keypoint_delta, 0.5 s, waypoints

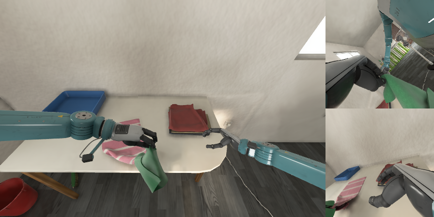R 215 511 338, -90 43 0, 0 0 100, 50, tips 15 14 124, 21 79 125, 4 79 125. L -45 389 236, 57 82 9, -82 56 8, 1, tips 17 -41 123, 21 -57 126, 3 -57 125. Base. Head 0 42. Camera 711, 0 67 74, 100 0 0

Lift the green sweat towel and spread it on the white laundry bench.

R500500500500500496500500505t500500500i500500500m500499500 L500500500504497500496502500t503467481i499527487m502512494 B500500500
